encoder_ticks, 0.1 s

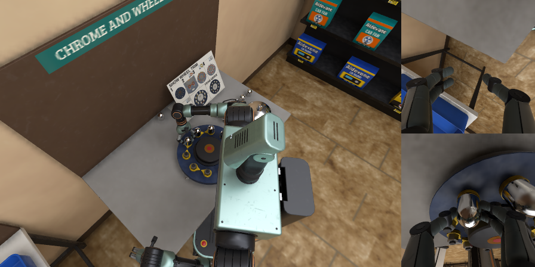R joints -11 43 95 57 -95 142, 313 -396 76, -22 25 -94, -76 -65 0, 36, tips 0 -27 144, 12 27 146, -12 25 146. L joints -12 5 127 4 -94 -12, 412 251 161, 35 0 -94, -91 25 -33, 52, tips 0 35 146, 12 -34 146, -12 -34 146. Torso joints 848. Base. Camera 161 240 1292, 6 -50 -87, -99 -12 0
1920,2532,3131,2701,971,3669,36,0,-27,144,12,27,146,-12,25,146,1909,2101,3488,2091,979,1914,52,0,35,146,12,-34,146,-12,-34,146,848,0,0,2048

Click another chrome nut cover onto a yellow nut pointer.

1910,2550,3150,2720,973,3683,21,0,-1,134,12,5,140,-12,5,140,1908,2104,3491,2094,977,1916,53,0,34,146,12,-34,147,-12,-34,146,847,0,0,2048
